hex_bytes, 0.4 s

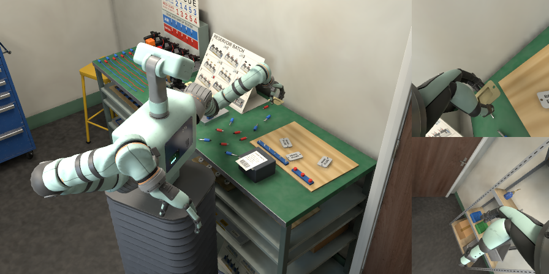R -94 780 708, 0 100 0, 89 0 -46, 81, tips 13 -10 103, 18 89 104, 3 90 105. L 276 1103 1716, 1 100 0, -75 1 -66, 39, tips 13 -13 104, 20 -65 105, 5 -65 105. Base. Camera 1284, -3 60 80, 100 4 0

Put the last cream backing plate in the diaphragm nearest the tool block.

8007FC7FF8008008000008008008008008008008008008003688F47727F0802828B2A800800800800800800800800800800800800
